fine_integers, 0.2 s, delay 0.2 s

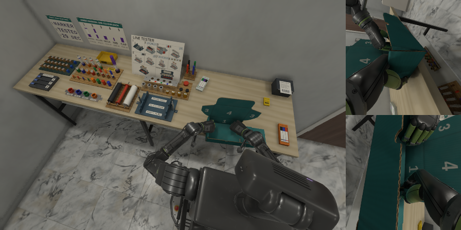R 488 -76 818, 46 -24 -85, 46 89 -1, 0, tips 15 38 124, 19 51 124, 6 51 125, -13 50 122, -27 50 110. L 458 115 824, 62 7 -78, -12 99 -1, 5, tips 16 -38 123, 21 -58 124, 4 -59 123, -12 -59 121, -27 -61 110. Base. Camera -34 202 1783, 47 15 -87, 27 -96 -2
48821,-7583,81788,6144,25330,-1814,0,1496,3846,12391,1883,5094,12371,556,5103,12486,-1288,5009,12193,-2741,4971,10963,45827,11478,82361,-1521,24658,445,494,1570,-3847,12253,2054,-5773,12362,376,-5911,12329,-1214,-5894,12082,-2743,-6117,10954,0,0,0

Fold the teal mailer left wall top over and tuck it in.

48556,-8415,82886,4730,25966,-1569,1931,1494,2619,12338,1900,6500,12445,550,6280,12525,-1227,6420,12194,-2803,6497,10955,46102,11220,82599,-1395,24354,479,0,1700,-4859,11881,2041,-5360,12232,440,-5704,12296,-1227,-5767,12052,-2740,-6009,10953,7,0,0
